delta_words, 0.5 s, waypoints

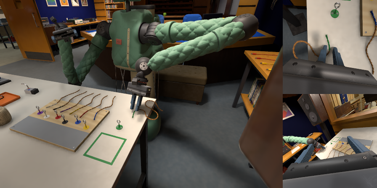R -429 135 865, 47 8 -88, -87 19 -45, 110. L -45 432 589, -25 89 -39, -84 0 55, 20. Camera 1255, -1 51 86, 100 3 0

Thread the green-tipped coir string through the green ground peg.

R right 0 tipaway 0 L down 9 tipaway 0
